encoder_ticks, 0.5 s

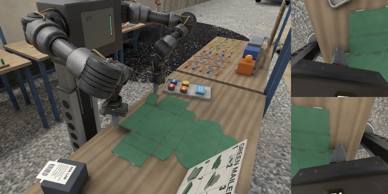R joints 82 17 -120 130 -70 -26 94, 318 -157 870, 0 -1 -100, -95 -30 0, 0. L joints 84 30 -121 131 -67 -26 75, 333 224 870, 0 1 -100, 93 -38 0, 0. Torso joints 815. Base. Camera 784 -698 1483, -41 73 -54, 86 50 2
2986,2236,681,3532,1257,1752,3112,0,2999,2389,666,3538,1290,1750,2902,0,815,0,0,2048

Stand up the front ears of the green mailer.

2967,2224,749,3510,1325,1739,3237,0,2985,2366,721,3538,1372,1756,3055,0,814,0,0,2048
